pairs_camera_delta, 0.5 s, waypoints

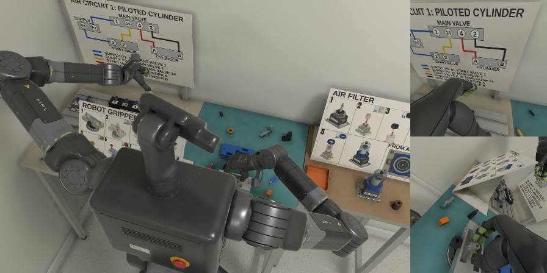R 110 152 1276, -4 60 80, -90 -36 23, 21, tips 15 29 124, 23 65 125, 6 65 125, -9 40 66, -21 39 59. L -213 -204 1318, 57 42 71, 22 75 -62, 96, tips 15 12 123, 21 -106 124, 4 -106 125, -13 -107 122, -28 -104 102. Base. Camera 1159, 0 -64 -77

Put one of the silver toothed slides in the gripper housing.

R: position x=+1 y=-20 z=-26 thumb thumb_x=+0 thumb_y=+0 thumb_z=+0 index index_x=+0 index_y=+0 index_z=+0 middle middle_x=+0 middle_y=+0 middle_z=+0 ring ring_x=+0 ring_y=+0 ring_z=+0 little little_x=+0 little_y=+0 little_z=+0 | L: position x=+0 y=+0 z=+0 rotation rx=-0.1 ry=+0.0 rz=+0.0 | base forward=+0 left=+0 turn_left=+0.0
